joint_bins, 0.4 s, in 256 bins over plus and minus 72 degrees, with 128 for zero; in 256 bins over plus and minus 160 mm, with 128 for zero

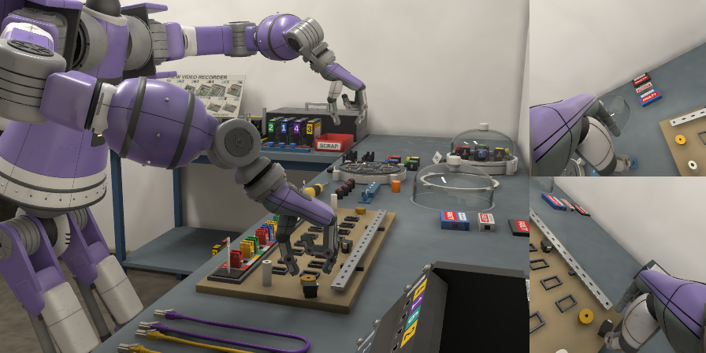R joints 95 57 -94 89 66 -34 24, 582 -256 64, 5 3 -100, 94 34 6, 20, tips 15 22 124, 15 71 125, 6 43 74, -10 40 66. L joints 118 71 -96 114 60 -71 62, 516 319 219, 0 0 -100, -97 -25 0, 19, tips 15 -23 125, 15 -70 125, 6 -43 74, -10 -40 66. Torso joints 470. Base. Camera 797 -1075 384, -32 92 -21, 94 33 0

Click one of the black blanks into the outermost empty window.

124 126 128 126 123 130 132 53 128 128 128 128 128 128 128 128 128 128 128 128 128 128 128 128 128 128 128 51 128 128 128 128 128 128 128 128 128 128 128 128 128 128 128 128
